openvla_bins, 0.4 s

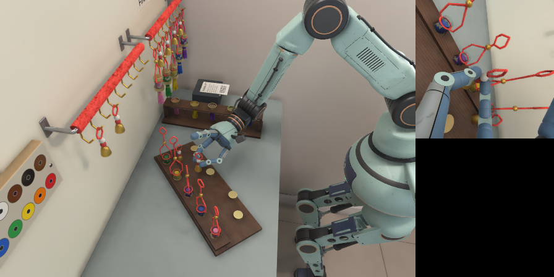R -26 65 910, -68 68 -27, -71 -70 4, 77, tips 0 -14 147, 97 55 127, -11 7 147. Base. Camera 1564, 0 -72 -69

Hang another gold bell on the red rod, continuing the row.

118 90 92 128 168 166 111 128 128 128 128 128 128 128 128 128 128 128 128
